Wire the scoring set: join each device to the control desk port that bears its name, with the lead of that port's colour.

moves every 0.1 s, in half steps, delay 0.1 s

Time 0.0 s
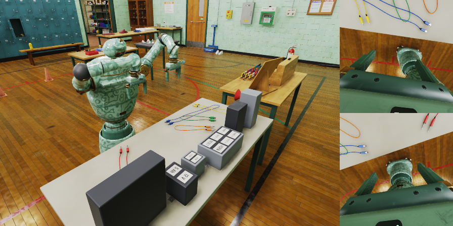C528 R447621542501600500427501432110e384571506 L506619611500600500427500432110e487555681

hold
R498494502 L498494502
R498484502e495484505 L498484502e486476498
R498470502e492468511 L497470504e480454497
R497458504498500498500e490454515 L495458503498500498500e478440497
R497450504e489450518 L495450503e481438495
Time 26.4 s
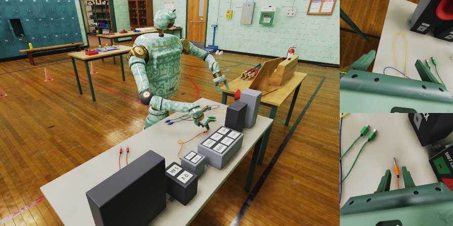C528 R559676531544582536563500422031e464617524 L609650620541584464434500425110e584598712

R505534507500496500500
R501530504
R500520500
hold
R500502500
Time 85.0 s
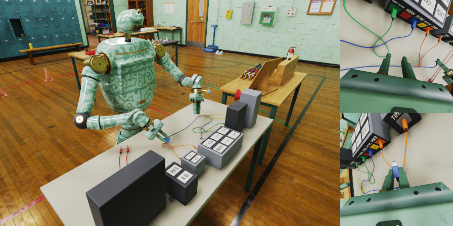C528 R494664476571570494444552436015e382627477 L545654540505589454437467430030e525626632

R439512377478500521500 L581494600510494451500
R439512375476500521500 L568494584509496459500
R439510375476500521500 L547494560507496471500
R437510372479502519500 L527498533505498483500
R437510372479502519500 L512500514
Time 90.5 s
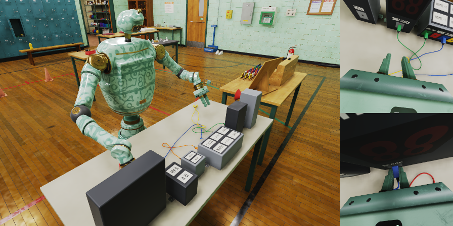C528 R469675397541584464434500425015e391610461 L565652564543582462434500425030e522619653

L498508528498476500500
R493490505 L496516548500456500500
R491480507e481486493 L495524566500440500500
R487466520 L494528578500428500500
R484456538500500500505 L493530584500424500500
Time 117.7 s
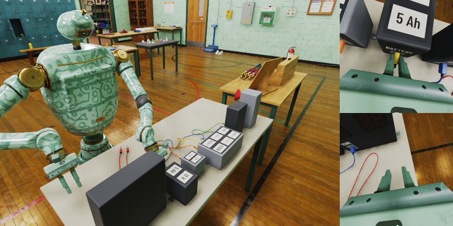C528 R406652385543582462434500425030e311599402 L493678426543582463434501425013e461622516

L508500491e508498503
L503498494
L498498500
hold
hold
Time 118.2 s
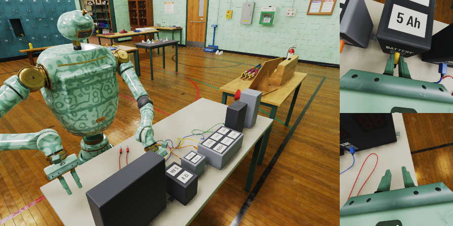C528 R406652384543582462434500425030e311599402 L492678426544581462434500425013e462623518

hold
L498498500498500500512
hold
hold
hold
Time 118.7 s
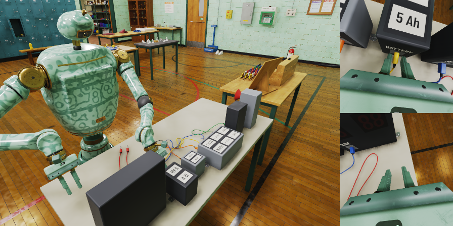C528 R406652384543582462434500425030e311599402 L492677426544581461434500425025e461623518

L498494502
L495488503
L491478509500502498500
L483466516500508498500
L474462522500522500506
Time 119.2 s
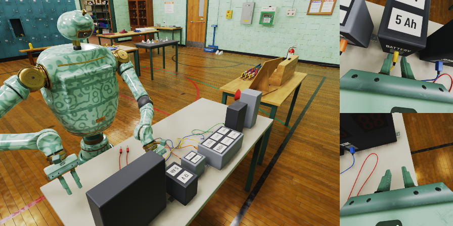C528 R406652385543582462434500425030e311599402 L491674427544580460433500426025e462624520

L465468527498544500500
L459480530498562498500
L452488533496574497500e558488578
L450492534496580497500e561474575
L448498536496582499500
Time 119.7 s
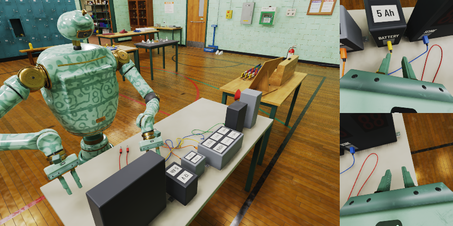C528 R406652385543582462434500425030e311599402 L481668434522579443406500465031e471625535

L447500538496582499500
L447500538496582501500
L449500538496584501500
L449498538495582503500
L451498541495582503500
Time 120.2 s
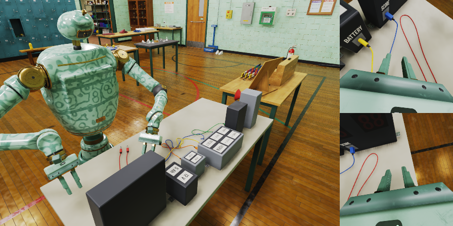C528 R406652385543582462434500425030e311599402 L468668444477577440407501536031e482616547

L451498541495582503500
L451498541497582504500
L451498543497584504500
L453498543497584504500
L453500543499582504500
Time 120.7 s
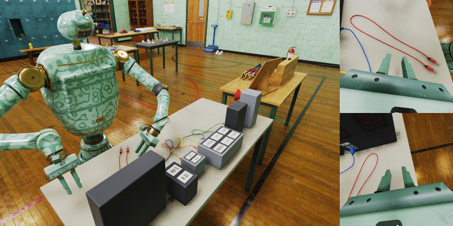C528 R406652385543582462434500425030e311599402 L455668455440574469454500589031e484613543

L455500541499582504500
L457500542499582504500
L457498542501582504500
L457498542502580502500
L459500542502582502500
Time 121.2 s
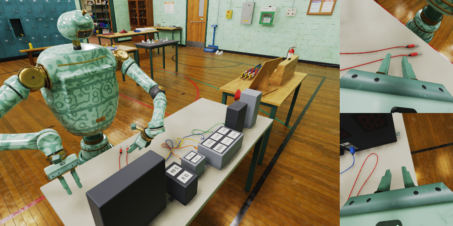C528 R406652385543582462434500425030e311599402 L443667465432571517525500597031e480611527

L461500542504582503500
L459504540504582501500
L459510540504580501500
L461518538504578501500
L464530537504576501500
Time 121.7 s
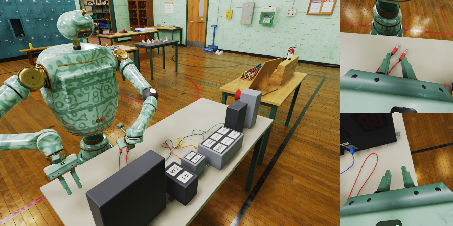C528 R406652385543582462434500425030e311599402 L432669476460569560583500556031e470609511

L469532529504564501500
L476526521504546501500e460506473
L488514512502526500500e479498482
L495506505e493496493
hold
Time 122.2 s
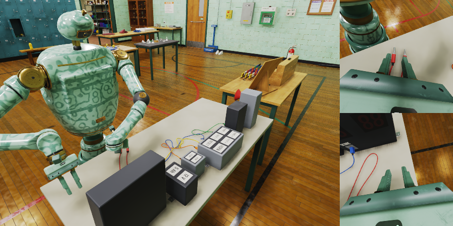C528 R406652385543582462434500425030e311599402 L426675482489567574599500515031e459610502

L500500502500500500500
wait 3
L497512508500494500494
L494526513500490500500
L494538515500490500500
L494542511498492500500
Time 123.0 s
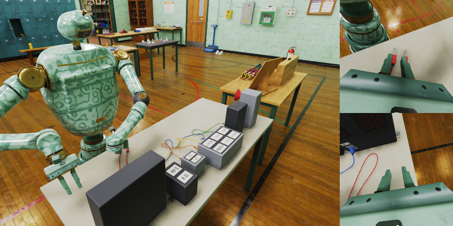C528 R406652385543582462434500425030e311599402 L426678483486566573598500518025e459612504

L497534506
L498524502500498500500
L498512500
hold
hold
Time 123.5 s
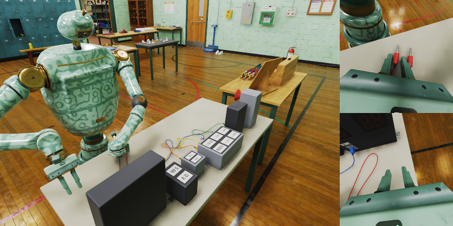C528 R406652385543582462434500425030e311599402 L425685485484566573598500522025e455617506

L500498502498500500476
hold
L500500500500500500500
L500500500
hold
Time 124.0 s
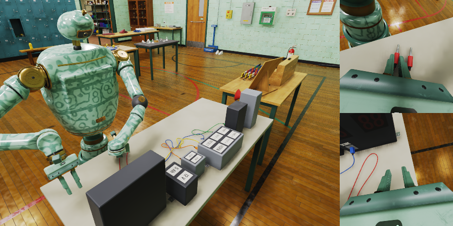C528 R406652385543582462434500425030e311599402 L425685485484567572598500522013e455617506

hold
L500492500
L502482502
L508466503500494500500
L517452509500486500500
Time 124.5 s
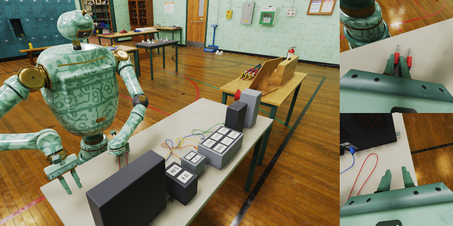C528 R406652385543582462434500425030e311599402 L425683485484567572598500522013e457616506

L536442516500466500500
L557440525502446502500
L574446530502432502500
L582458531502424502500
L586476532502420502500
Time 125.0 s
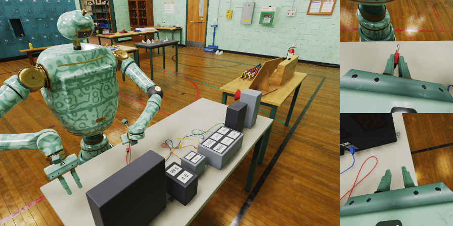C528 R406652385543582462434500425030e311599402 L438669490456568559580500560013e477609520

L586490532502420502500
L586498530500420502500
L586500530500422502500
L587500528500422502500
L589500528500422500500
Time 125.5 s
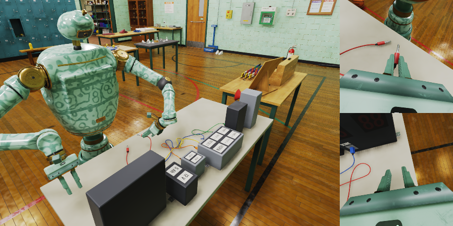C528 R406652385543582462434500425030e311599402 L461667498427567515520500598013e490606553

L589500528500422500500
L589498528500422502500
L589498528500422502500
L591500529500422500500
L591500527500422500500
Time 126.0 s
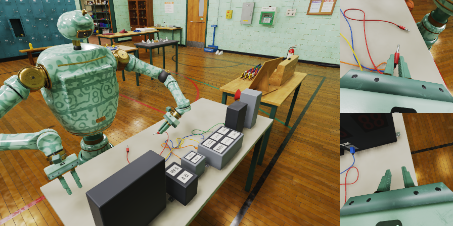C528 R406652385543582462434500425030e311599402 L485667505435567464452500588013e489601580

L593500527500420502500
L593500529500420502500e482466562
L592500531500422500500e483464554
L593500529500422500500e485468544
L593500529500422502500
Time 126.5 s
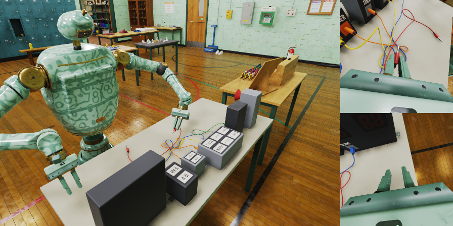C528 R406652385543582462434500425030e311599402 L509667514474567431406500535013e484593597

L594500531500420502500
L592502533500422500500
L580502529500430500500
L569504523500438500500
L560504520502448500500
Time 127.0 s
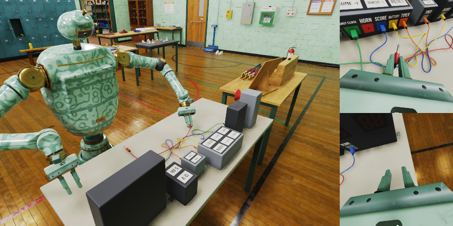C528 R406652385543582462434500425030e311599402 L533667522523567429405500469013e482588604

L544504513502462500500
L533500509500472502500e529462472
L527500510500478500500e529462468
L528500515502478500500
L528504515502478500500
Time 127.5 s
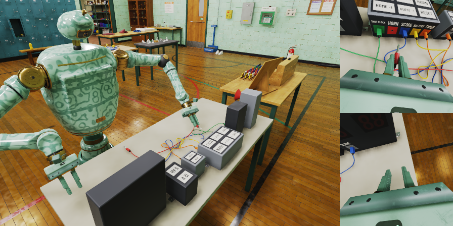C528 R406652385543582462434500425030e311599402 L543667525543566439418500443013e487580599

L526504514502478500500
L526504514502478500500
L528502513500476500500
L525502510500480500500
L513500506500488500500
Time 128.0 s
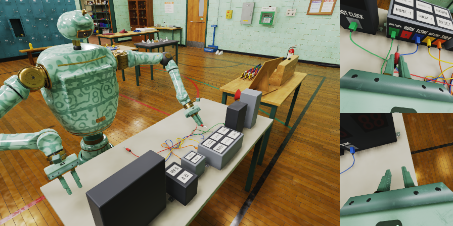C528 R406652385543582462434500425030e311599402 L550668529554567449432500427013e492575592

hold
hold
hold
B500502500
L498500500 B500507500
B500515500
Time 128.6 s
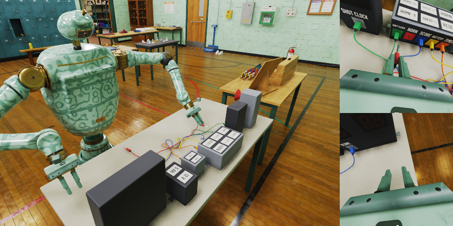C528 R406652385543582462434500425030e311599402 L551668529556567451434500425013e493574591

B500523500
B500531501
B500539501
B500545501
B500550500
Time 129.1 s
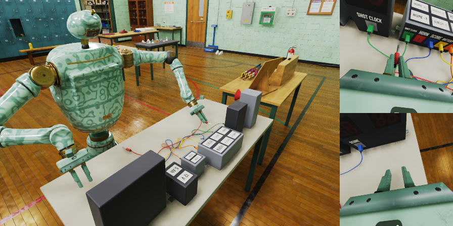C528 R415652394543582463434500425030e320599412 L559668539556567451434500425013e501574601

B499553501
B499556501
B500557501
B500557501
B500555501
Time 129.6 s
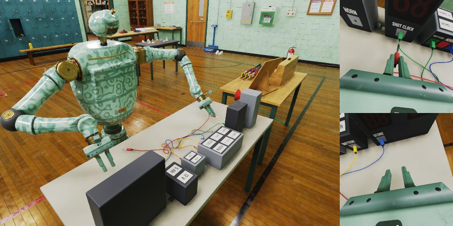C528 R434652416543582463434500425030e338599433 L578668561556567451434500425013e519574623

B500552501
B500547501
B499543501
B500536500
B500529500
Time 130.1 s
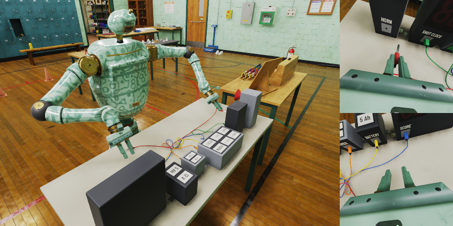C528 R451652436543582463435500424030e356599453 L595668582556567451435500424013e536574643

B500520500
B500512500
hold
hold
hold
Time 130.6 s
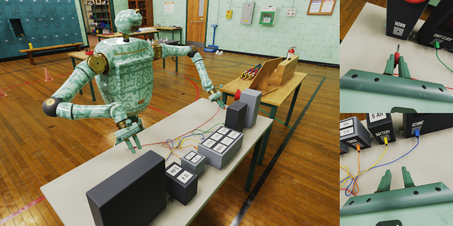C528 R458652443543582463434500424030e362599460 L601668589556567451435500424013e542574650

hold
hold
L503502492
L507506483
L515518472
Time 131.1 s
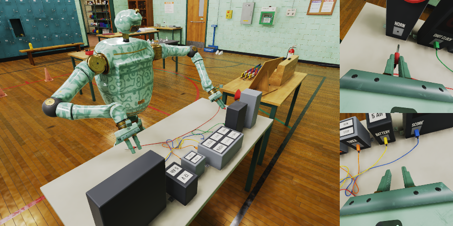C528 R458652443543582463435500424030e362599460 L601668588556567451435500424013e542575649

L520532467
L521542469
L520542475
L515532484
L509518491
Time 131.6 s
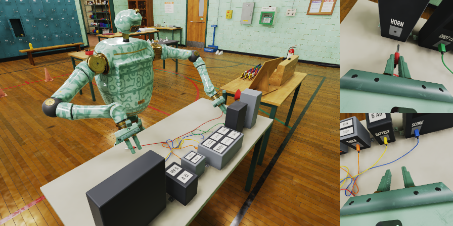C528 R458652443543582463435500424030e362599460 L606677581556567451434500424013e545583639

L505506497
hold
hold
hold
L500500500
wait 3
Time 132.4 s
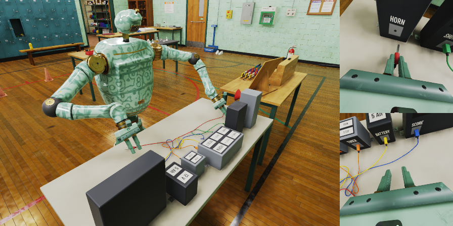C528 R457652443543582463435500424030e362599460 L608679579556567451435500424013e545585637

L504496501
L510492500
L518486501
L524484500498500498500
L527484498
L525488498
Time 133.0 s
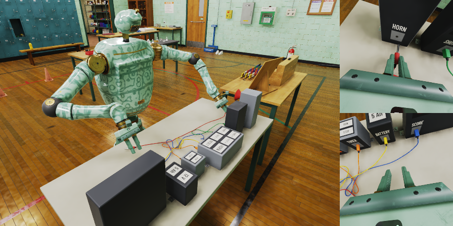C528 R457652443543582463435500424030e362599460 L612677579557566451435500424013e545585637

L521490493
L518494489
L516498486
L516498486
L514498488
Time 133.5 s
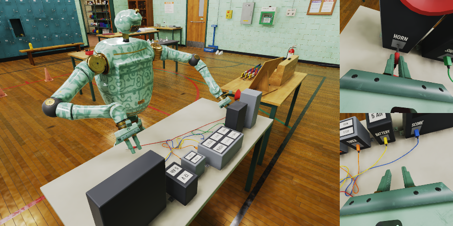C528 R457652443543582463435500424030e362599460 L617676577557566451435500424013e545587635

L510498489
L503498494
hold
L500498498
hold
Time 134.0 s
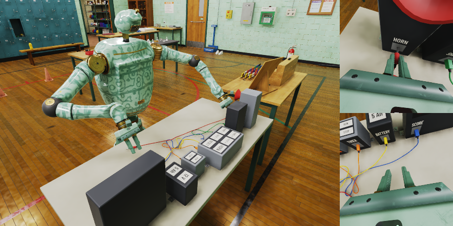C528 R458652443543582463435500424030e362599460 L619675576557566451435500424013e546589633

hold
L505498493
L512498488
L517498481498500498500
L522498477
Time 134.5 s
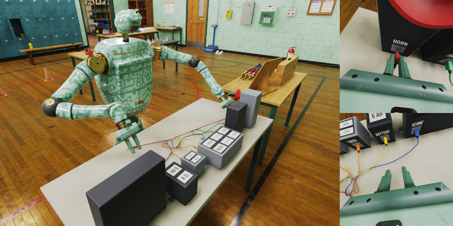C528 R457652443543582463435500424030e362599460 L620675575557566451435500424013e545590632

L522498477
L526500474
L524500476
L519500481
L519500481
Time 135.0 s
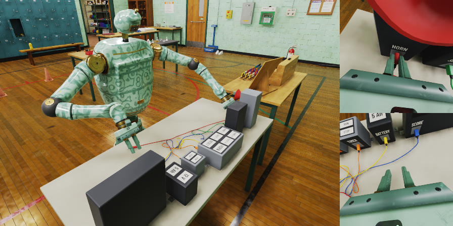C528 R457652443544582463435500424030e362599460 L623676573556567451434500425013e545594629

hold
L505506497500500500500 B500500500
hold
hold
hold
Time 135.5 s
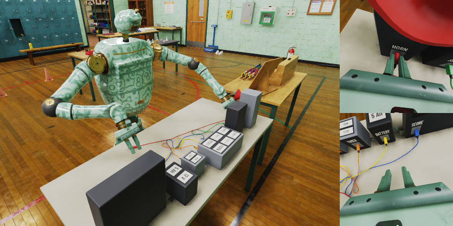C528 R457652443543582463435500424030e362599460 L623676573556567451434500425013e545594629

hold
L505504497
L502504498
L502502498
L500500500
